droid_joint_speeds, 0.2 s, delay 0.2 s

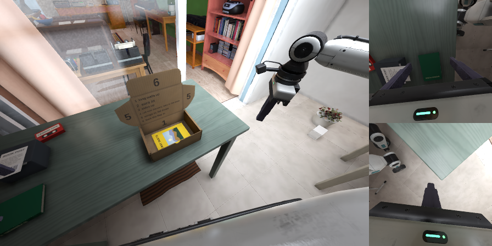R joints 107 73 -104 103 95 -91 -25, 428 -397 931, 0 0 -100, 82 -57 0, 0. L joints 103 95 -95 119 93 -97 -45, 323 449 930, 0 -1 -100, -93 -36 0, 128. Torso joints 331. Base. Head -12 49. Camera 147 -16 1298, 65 -14 -75, -21 -98 0

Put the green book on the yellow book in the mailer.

[-0.01, 0.00, -0.01, 0.00, -0.01, 0.02, -0.01, 1.00, -0.05, 0.18, -0.49, -0.17, -0.26, 0.50, -0.30, 0.00, 0.005, 0.000, 0.000, 0.00, 0.00, 0.00]
